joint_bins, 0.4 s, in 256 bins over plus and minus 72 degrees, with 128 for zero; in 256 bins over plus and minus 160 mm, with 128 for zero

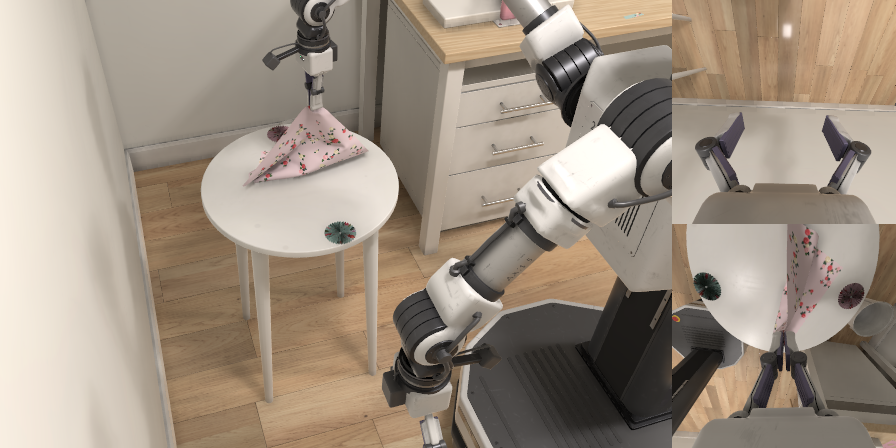R joints 154 47 99 129 58 -4, 488 -511 821, 0 1 -100, 20 -98 -1, 1. L joints 140 0 100 0 -40 0, 564 248 802, 0 0 -100, 0 100 0, 96. Torso joints 461. Camera 813 688 1662, -21 -69 -70, -96 29 0

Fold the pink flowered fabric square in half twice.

131 122 118 138 138 111 5 128 128 128 128 128 128 255 128
